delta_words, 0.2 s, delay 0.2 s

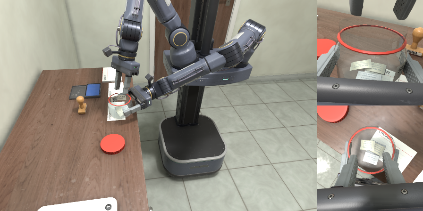R -132 490 706, -19 94 -28, -74 5 67, 39. L -139 567 696, -83 9 -55, -56 0 83, 95. Camera 630, 2 63 78, 100 -3 0

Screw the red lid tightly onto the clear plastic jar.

R left 4 up 2 near 34 tipaway 2 tipright 1 open 40 L up 1 close 9
